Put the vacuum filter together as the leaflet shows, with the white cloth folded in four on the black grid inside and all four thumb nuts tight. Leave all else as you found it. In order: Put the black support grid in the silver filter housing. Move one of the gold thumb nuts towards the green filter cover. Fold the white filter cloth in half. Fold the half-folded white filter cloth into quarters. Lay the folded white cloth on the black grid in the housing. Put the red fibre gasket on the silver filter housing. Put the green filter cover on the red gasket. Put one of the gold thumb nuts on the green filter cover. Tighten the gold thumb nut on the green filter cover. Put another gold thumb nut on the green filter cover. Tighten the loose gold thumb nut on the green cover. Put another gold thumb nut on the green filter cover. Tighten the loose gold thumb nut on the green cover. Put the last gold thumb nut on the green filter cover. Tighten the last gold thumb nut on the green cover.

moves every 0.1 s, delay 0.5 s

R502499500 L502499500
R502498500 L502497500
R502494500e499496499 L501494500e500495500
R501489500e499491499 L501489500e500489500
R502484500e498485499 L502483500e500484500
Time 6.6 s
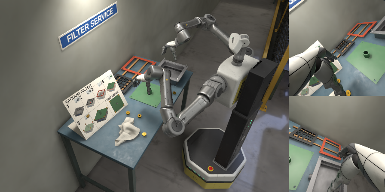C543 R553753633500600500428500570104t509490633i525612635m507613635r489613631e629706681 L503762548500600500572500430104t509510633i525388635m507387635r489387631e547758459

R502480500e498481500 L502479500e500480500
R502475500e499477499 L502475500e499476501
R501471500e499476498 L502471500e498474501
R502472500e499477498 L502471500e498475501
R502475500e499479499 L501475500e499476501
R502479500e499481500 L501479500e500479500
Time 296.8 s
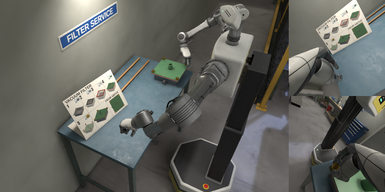C543 R596791662502600500514500401018t516533633i526568635m506568635r488547560e654694680 L483773460500600500588500453009t516467634i516431635m507453580r489456571e543661399

R501499500501559501500t502525491
R501499500501559501500t502526490
R501499500501559501500t502526490
R501499500501558501500t502526490
R501499500501558501500t502526490
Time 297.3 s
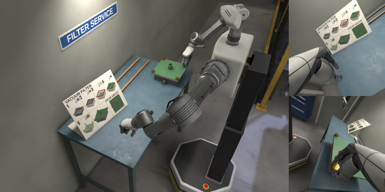C543 R596791662501600500422501438018t516533633i526568635m506568635r488547560e675685676 L483773460500600500588500453009t516467634i516431635m507453580r489456571e543661399

R500499500501558500500t502526490
R500499500501558499500t502526490
R500499500501558499500t502527491
R500499500502558499500t502527491
R500499500501559499500t502527491e465562495
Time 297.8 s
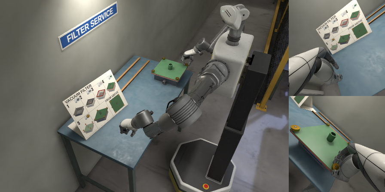C543 R596791662500600499411500546018t516533634i526567635m506568635r488547560e685687672 L483773460500600500588500453009t516467634i516431635m507453580r489456571e543661399

R500499500501558499500t502527490m500489495
R500499499501549498500t502527490i497487496
R500499499501537498500t501522493i498490497m500491496e470527496
R500499500501522499500t500508498i499496499m500496499e478506503
Rt500499500i500499500m499500500
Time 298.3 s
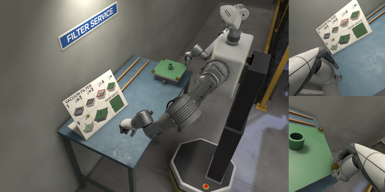C543 R596791662499600499484501599018t516532634i526567635m506567635r488547560e679708671 L483773460501600500588500453009t516467634i516431635m507453580r489456571e542661399

R501499500i500500499
Rt500499500i500501500m500500499
Rm500501500
Rt500498500i500502500m500503500
Rt499497500i500504500m500504500
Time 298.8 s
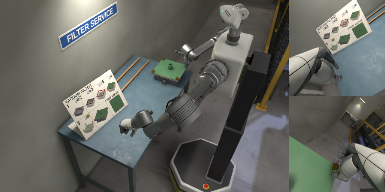C543 R596791662500600500549500587021t515531634i526568636m507569635r488547560e664726669 L483773460501600500588500453009t516467634i516431635m507453580r489456571e543661399

Rm500502500
Rt500499500i500502500m500501500r500499503
Rm500501500r500499505
R501496500500497500500t500497500i500503500m500504500r500499506
R501491500500492500500r501499506
R501489500500482500500t500498500r501499505
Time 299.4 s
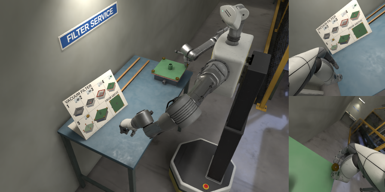C543 R596791662500600500549500587029t515527634i526573636m506573635r488547560e664726669 L483773460501600500588500453009t516467634i516431635m507453580r489456571e543661399

R501489500500471500500i499501500r500498504
R502493500500457500500
R503496500499446501500r500499501e533444507
R503499500499439501500e536435504
R502499500499438501500
